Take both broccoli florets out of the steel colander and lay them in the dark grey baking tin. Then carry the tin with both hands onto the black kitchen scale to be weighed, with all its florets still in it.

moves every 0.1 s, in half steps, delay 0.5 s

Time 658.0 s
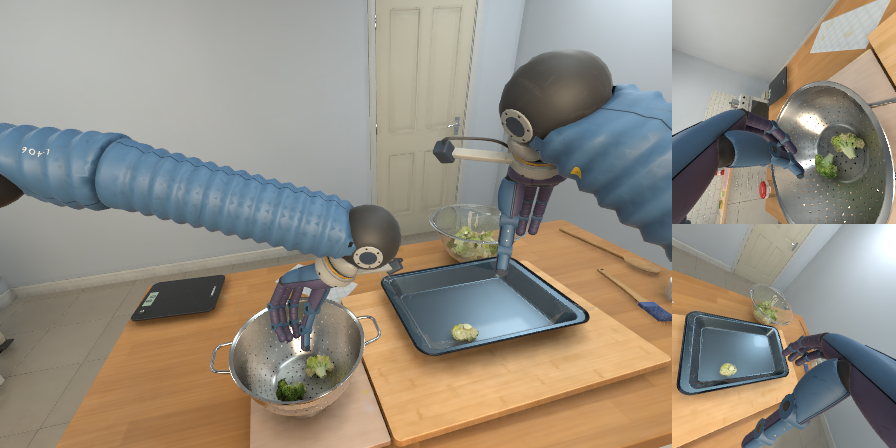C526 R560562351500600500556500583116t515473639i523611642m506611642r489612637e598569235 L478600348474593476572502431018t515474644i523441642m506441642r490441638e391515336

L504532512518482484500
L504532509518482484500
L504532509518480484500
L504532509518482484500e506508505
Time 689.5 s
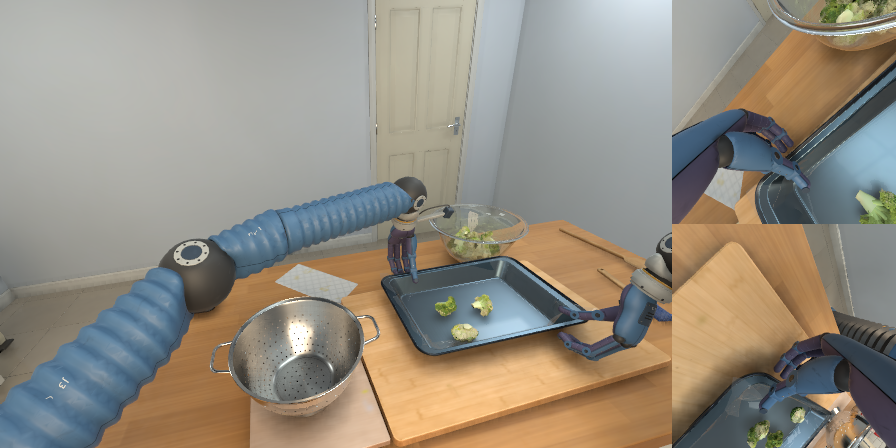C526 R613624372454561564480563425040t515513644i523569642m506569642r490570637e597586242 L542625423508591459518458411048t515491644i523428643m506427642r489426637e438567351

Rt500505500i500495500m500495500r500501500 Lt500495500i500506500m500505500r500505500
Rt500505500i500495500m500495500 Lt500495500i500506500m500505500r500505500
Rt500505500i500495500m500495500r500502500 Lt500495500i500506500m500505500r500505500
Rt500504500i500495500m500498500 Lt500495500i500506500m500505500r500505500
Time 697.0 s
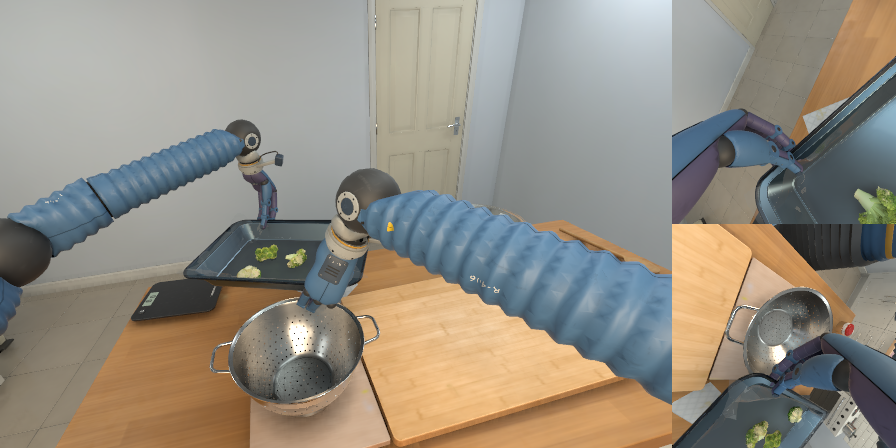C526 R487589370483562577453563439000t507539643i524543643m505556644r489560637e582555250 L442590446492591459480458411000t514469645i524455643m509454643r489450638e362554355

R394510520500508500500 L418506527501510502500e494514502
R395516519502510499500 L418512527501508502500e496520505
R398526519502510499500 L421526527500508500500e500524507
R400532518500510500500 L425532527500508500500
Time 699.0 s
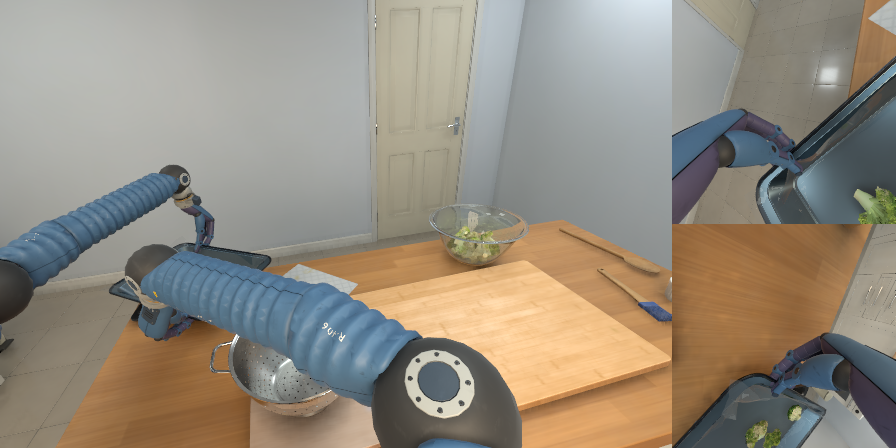C526 R406619388500561579440563451000t509539642i524543643m510555643r489561637e518564289 L379621471483591462461458418000t514469645i524455643m509454643r489450638e345572355

hold
R504494495
Rt519541489m495480488
hold
L500492497
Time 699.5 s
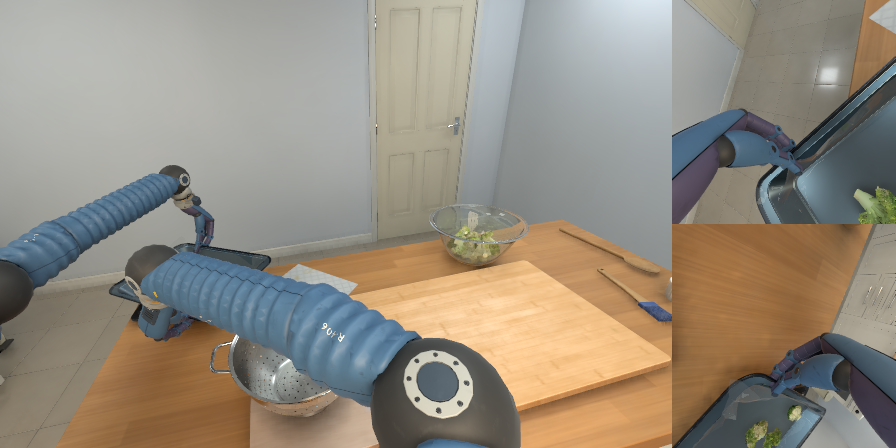C526 R406619388500561579440563451000t509539642i524543643m510555643r489561637e518564289 L379621472483591462461458418000t514469645i524455643m509454643r489450638e345572355

Ri490471479m501480488r501497500
hold
hold
hold
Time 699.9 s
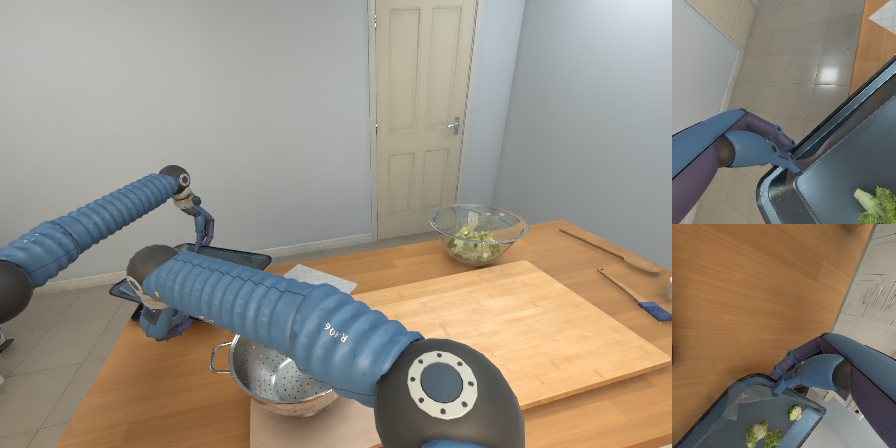C526 R407619388500561579440563451000t509539642i524543643m508555643r489561637e518564288 L379621471483591462461458418000t514469645i524455643m509454643r489450638e345572354

hold
hold
hold
hold
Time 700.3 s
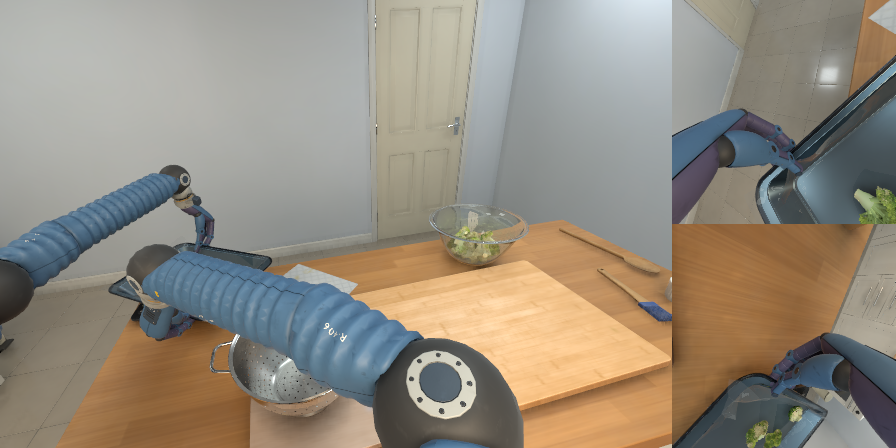C526 R407619388500561579441563451000t509539642i524543643m506556643r490561637e518564288 L379621472483591462461458418000t514469645i524455643m509454643r489450638e345572355

hold
Ri489470479m499479488
R501496494 L499496496
R501508494 L499506496
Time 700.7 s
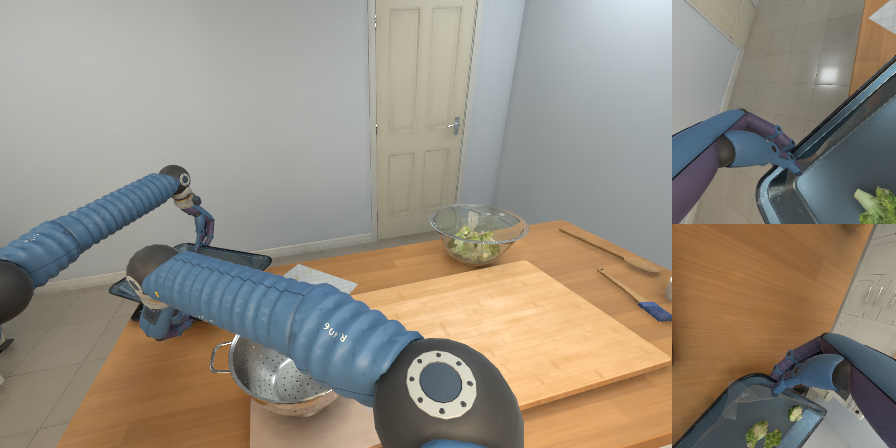C526 R407619388500561579440563451000t509539642i524543643m506556643r490561637e518564288 L379621471483591462461458418000t514469645i524455643m509454643r489450638e345572355

R501520494 L499518496
R502520496 L500520497
R502514496 L500512497
R503504493i488469477 L499502496
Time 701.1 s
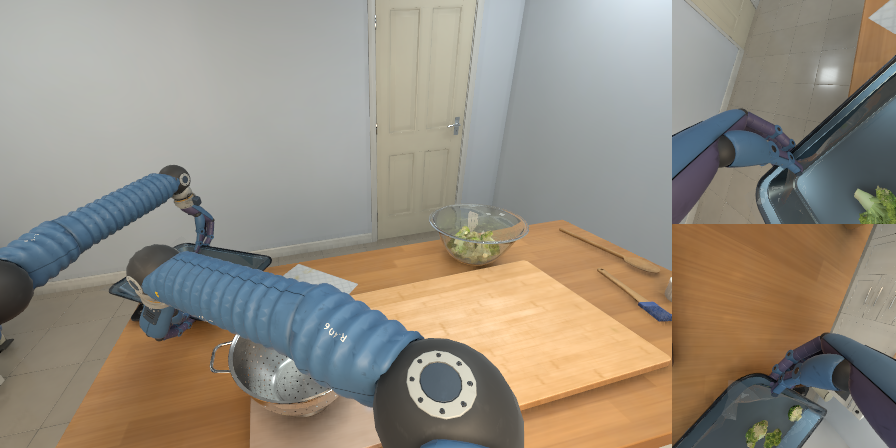C526 R407619388500561579440563451000t509539642i524543643m506556643r490561637e518564288 L379621471483591462461458418000t514469645i524455643m509454643r489450638e345572355

L499500496
hold
hold
hold
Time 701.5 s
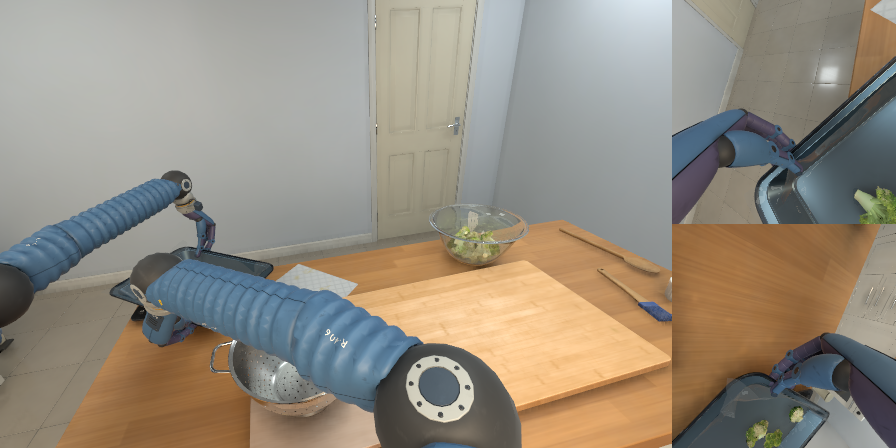C526 R407624389500561579440563451000t510538643i524543643m506556643r490560637e518566289 L379625472483591462462458418000t514469645i525455643m509455643r489451637e345574355

hold
hold
hold
hold
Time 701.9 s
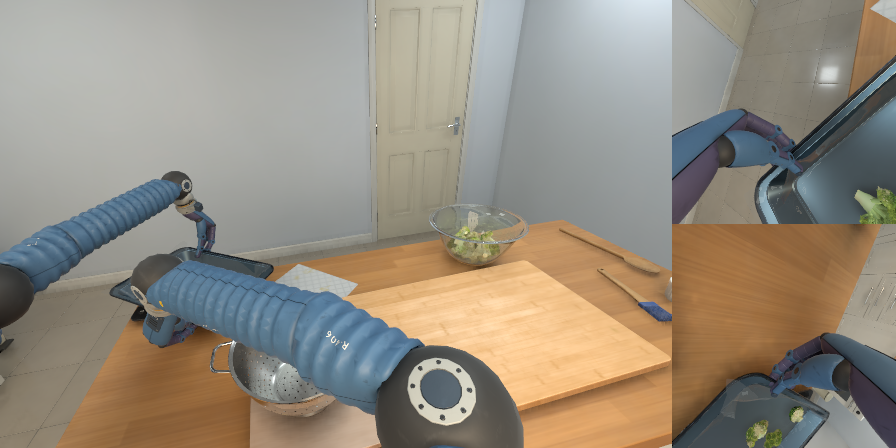C526 R407624388500561579440563451000t510538643i524543643m506555643r490560637e518566289 L379625471483591462461458418000t514469645i524455643m509455643r489451637e345575355

hold
hold
hold
hold
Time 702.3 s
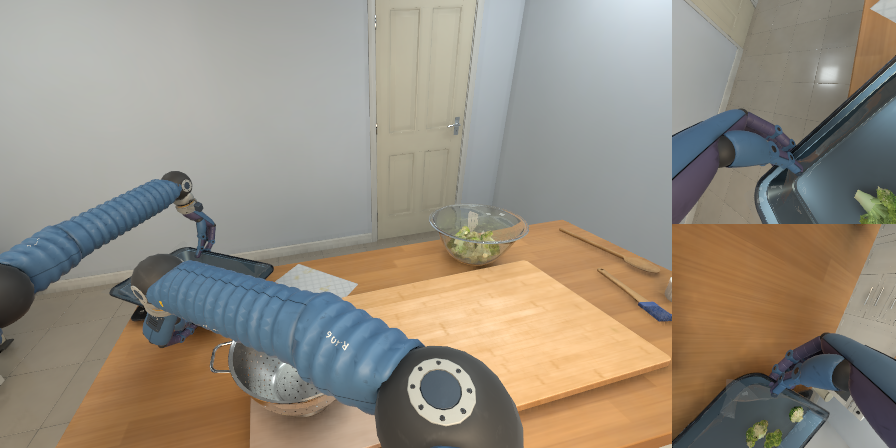C526 R407624388499561579440563451000t509538643i524543643m506555643r490560637e518566289 L379625471483591462461458418000t514469645i524455643m509455643r489451637e345575355

R502504496t514532494i491476484m499484491r500498500 L498502497
R502502496t505511500i497491496m500494498r500499500 L498500497t503469494i495513491m497506495r501498499
Rt501500500i500501500m500501500r500501500 Lt501500500i500490499m497483501r500486501
Rt501500500 Lt500522499i500468501m498473500r499480501
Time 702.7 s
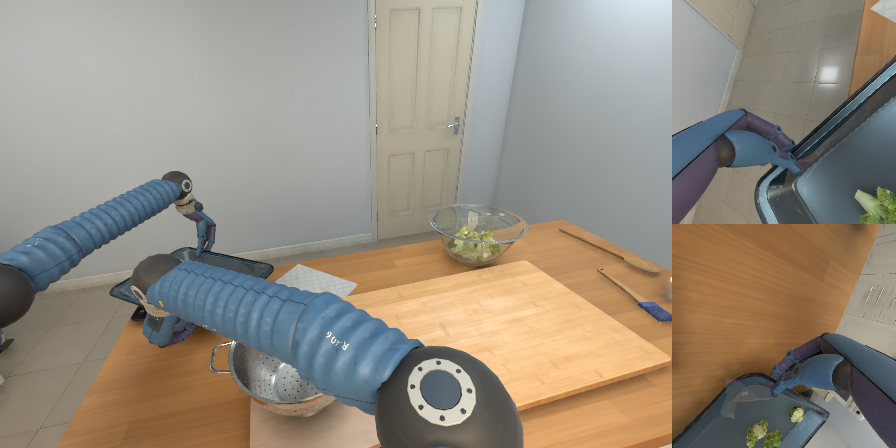C526 R407624388499561579440563451000t509538643i524543643m506555643r490560637e518567289 L379625471483591462461458418000t514469645i524455643m509455643r489451637e345575355

Ri500502500m500501500r500502500 Lt500526499i499471500m499474501r500477500
R500500497t502501500m500501500r500502500 Lt500524498i498480499m499484499r501487499
Rt502499501i500503500m500503500r500504500 Lt500508499i499496499r501493499
Rt504494501i499508499m500506499r500507500 Lt500500499r500498500
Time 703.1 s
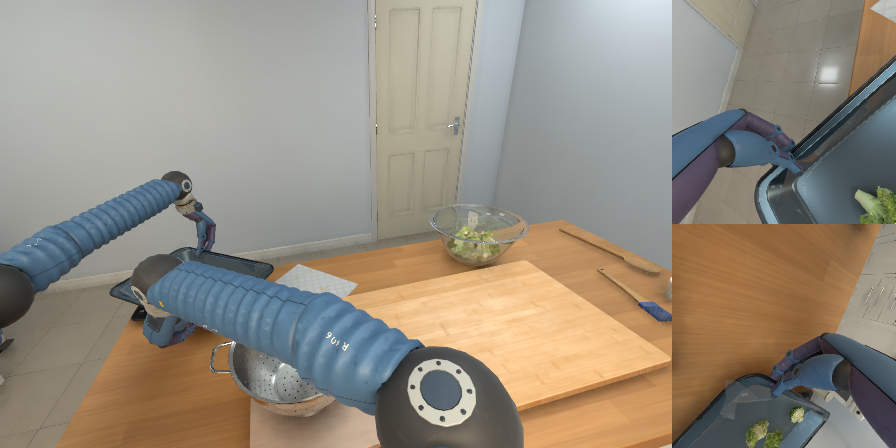C526 R407624388500561579440563451000t508536643i524543643m506555643r490560637e518567289 L379625471483591462461458418000t514469645i524454643m508454642r490449637e345575355

Rt507490501i499512499m500508499r500509500 Lt500498500
Rt508487501i499513499m500509499r500510500 Lt500499500
Rt507485500i499512500m500510500r500511500
Rt503487500i500511500m500510500r500511500
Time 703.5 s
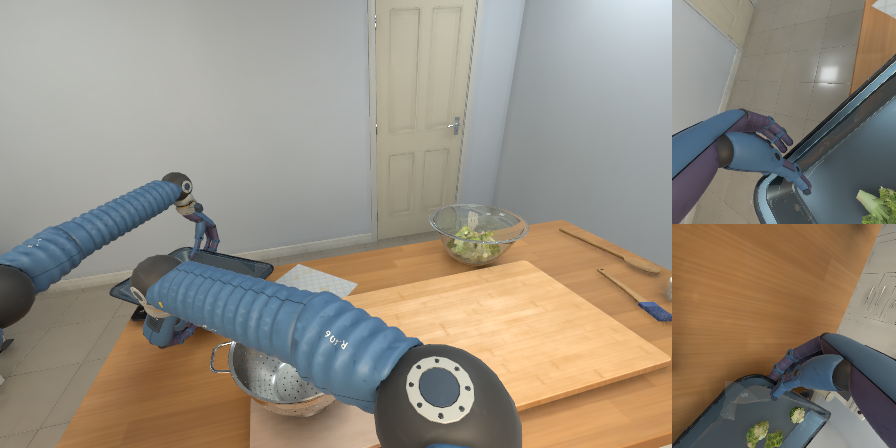C526 R407624388500561579440564451002t507534643i525545643m506557643r490562637e518566289 L379626472483591462461458418056t515495644i523424642m506425642r490425637e345575355

Rt499491499i500510500m500510500r500511500
Rt497496500i500507500m500506500r500506500
Rm500502500
Rm500499500r500499500
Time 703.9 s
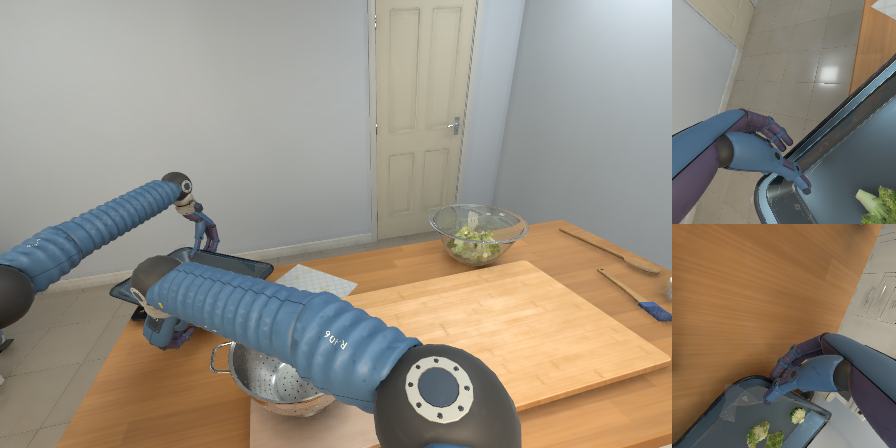C526 R407625388501561579440564451026t515521644i523559642m506567642r490574637e518566289 L379626472483591462461458418054t515493644i523424642m506424642r489423637e345575355

Rm500498500r500498500 L502494496
R500494497m500497500r500497500
Rm500497500r500497500
Rm500497500r500497500
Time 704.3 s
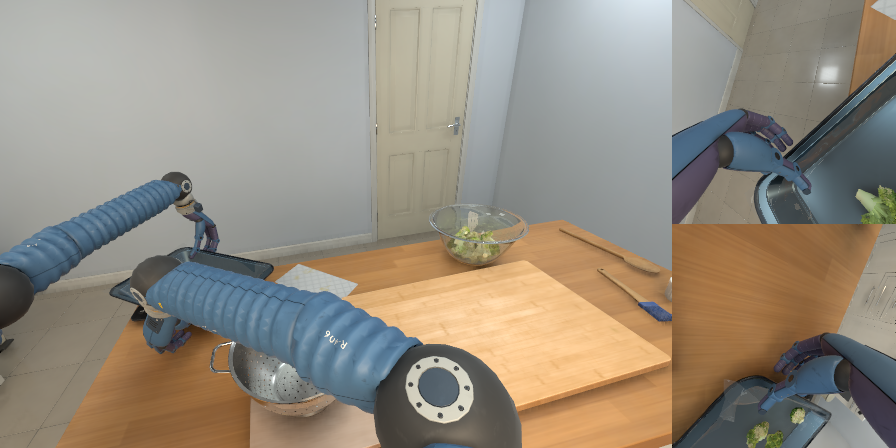C526 R407625388501561579440564451048t515511644i523571642m506578642r490585637e518566289 L379626472483591462461458418054t515493644i523424642m506424642r489423637e345575355

R501494494r500497500 L499492496
R497490490m500498500r500497500 L502482499
R494482482r500497500 L504470502
R494464482 L505454504
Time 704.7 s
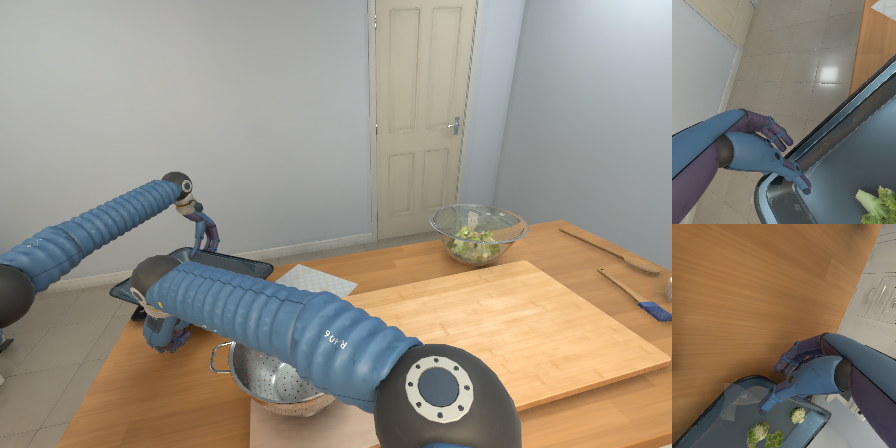C526 R407624388501561579440564451047t515511644i523572642m506575642r490583637e518566289 L379626472483591462461458418054t515493644i523424642m506424642r489423637e345575355

R496444484r500498500 L506442501
R493428480r500497500 L503430498
R490422473r500497500 L500424497
R486422463r500497500 L502424496
R484428460r500497500 L502432496
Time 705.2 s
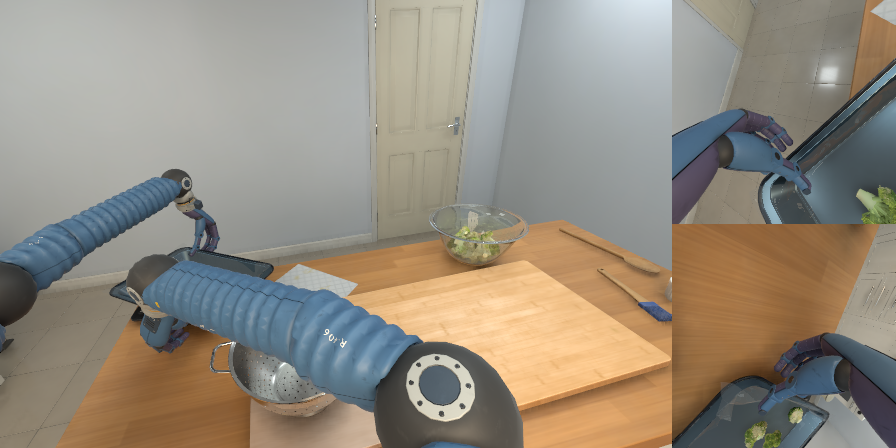C526 R406623387501561579440564451046t515511644i523572642m506572642r490579637e518565289 L379623472483591462461458418054t515493644i523424642m506424642r489423637e346574355

R485442466 L501446494
R490460475 L501462494
R495478486 L501480494
hold
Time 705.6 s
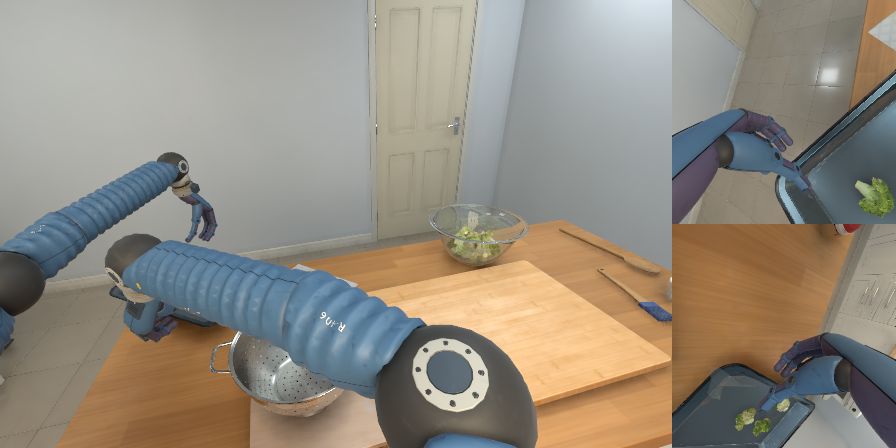C526 R405609383500561579440564451046t515511644i523572642m506572642r490575637e518557287 L380610473483591462461458418054t515493644i523424642m506424642r489423637e352569356

hold
hold
hold
hold
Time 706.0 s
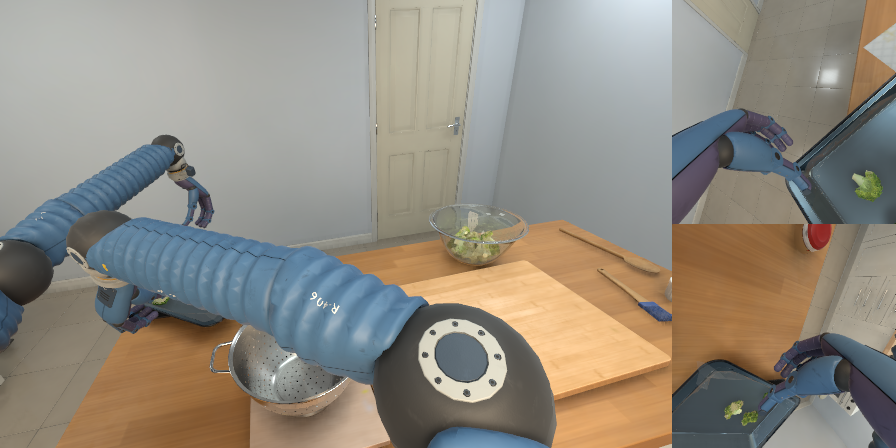C526 R402597376501561579440564451046t515511644i523572642m506572642r490572637e518550284 L380599473483591462461458418054t515493644i523424642m506424642r489423637e357565357

L501494492
R499496496 L503492490
L503492490
R499496496
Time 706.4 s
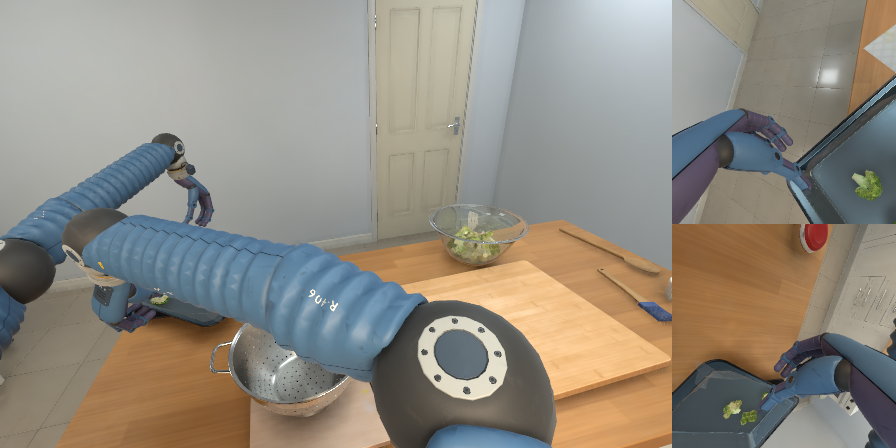C526 R402597376501561579440564451046t515511644i523572642m506572642r490572637e518550284 L380598474483591462461458418054t515493644i523424642m506424642r489423637e358564357

hold
hold
hold
hold
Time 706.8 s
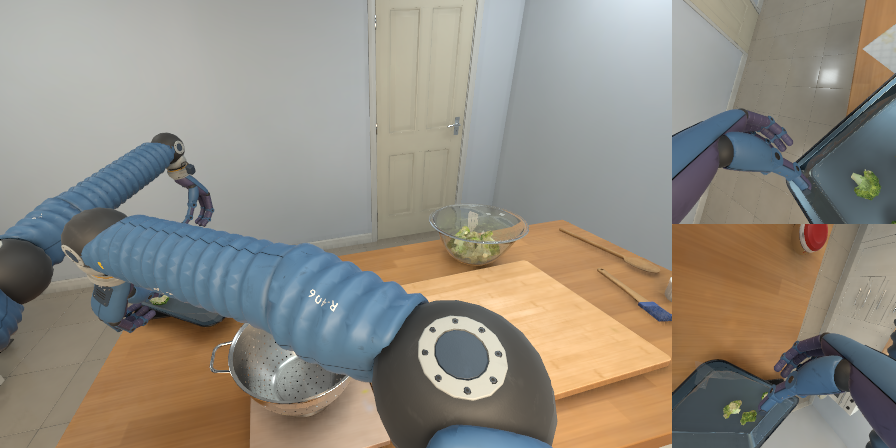C526 R401597376501561579440564451046t515511644i523572642m506572642r490572637e518550284 L380598473483591462461458418054t515493644i523424642m506424642r489423637e357564356

hold
hold
hold
hold
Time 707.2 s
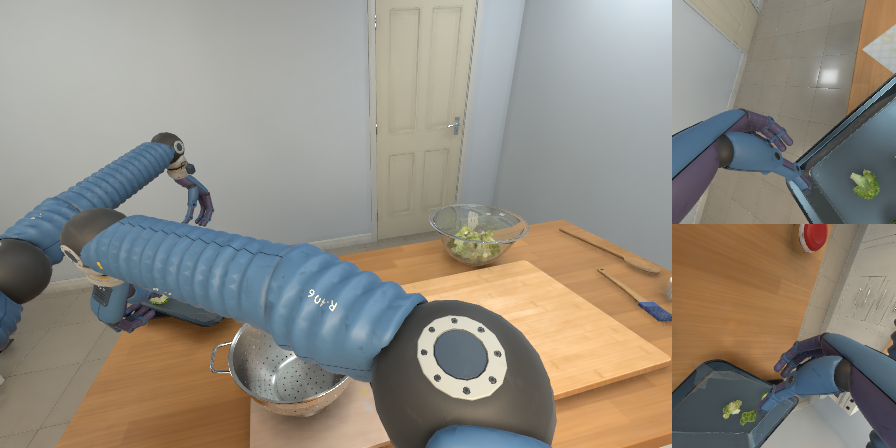C526 R401597376501561579440564451046t515511644i523572642m506572642r490572637e518550284 L380598473483591462461458418054t515493644i523424642m506424642r489423637e357564356

hold
hold
hold
hold
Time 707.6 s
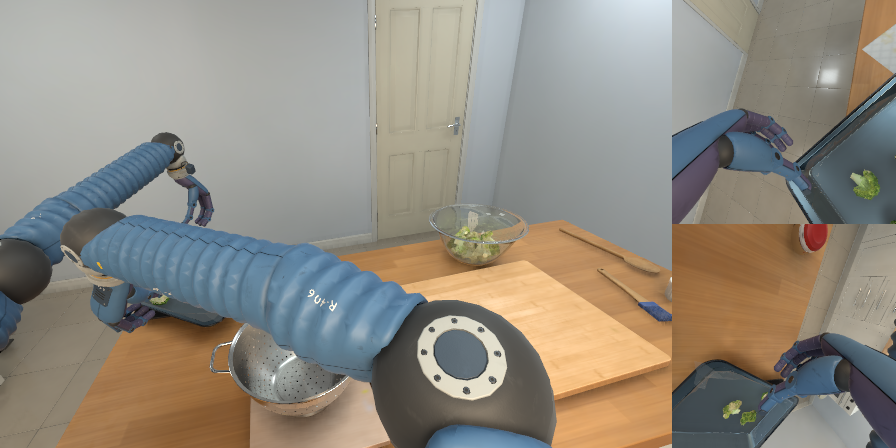C526 R401597376501561579440564451046t515511644i523572642m506572642r490572637e518550284 L380598473483591462461458418054t515493644i523424642m506424642r489423637e357564356

done
